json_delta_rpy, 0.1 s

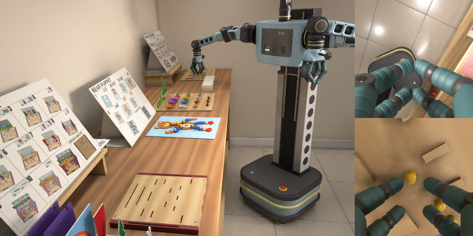R 33 -780 819, 3 1 -100, -25 97 0, 21, tips 19 -19 131, 19 18 131, -19 18 131, -19 -19 131. L 339 353 1005, 0 0 -100, 91 -41 0, 0, tips 19 7 130, 19 -7 130, -19 -8 131, -19 5 130. Base. Camera 1477 1002 1343, -52 -77 -37, -81 58 -7

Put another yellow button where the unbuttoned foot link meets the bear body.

{"right": {"position": {"x": 0.3, "y": -0.3, "z": -4.4}}}
